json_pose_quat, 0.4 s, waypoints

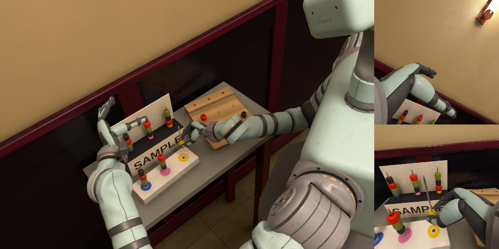R 471 -53 106, 56 52 -65, 68 -73 1, 7, tips 13 24 104, 13 50 105, 6 38 53. L 487 117 402, -7 -100 -4, -98 8 -19, 81, tips 13 10 103, 18 -89 104, 3 -89 105. Camera 17 538 962, 40 -56 -72, -87 -47 -12
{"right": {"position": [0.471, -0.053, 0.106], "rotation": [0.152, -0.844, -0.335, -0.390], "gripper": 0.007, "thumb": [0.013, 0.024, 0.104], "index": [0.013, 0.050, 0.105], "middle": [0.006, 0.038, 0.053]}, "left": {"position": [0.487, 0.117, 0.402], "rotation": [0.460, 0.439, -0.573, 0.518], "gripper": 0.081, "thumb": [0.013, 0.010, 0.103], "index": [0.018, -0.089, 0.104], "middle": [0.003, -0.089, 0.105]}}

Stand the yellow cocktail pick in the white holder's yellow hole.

{"right": {"position": [0.473, -0.048, 0.089], "rotation": [0.159, -0.840, -0.343, -0.390], "gripper": 0.000, "thumb": [0.014, 0.039, 0.100], "index": [0.016, 0.036, 0.100]}, "left": {"position": [0.487, 0.116, 0.402], "rotation": [0.459, 0.439, -0.573, 0.518]}}
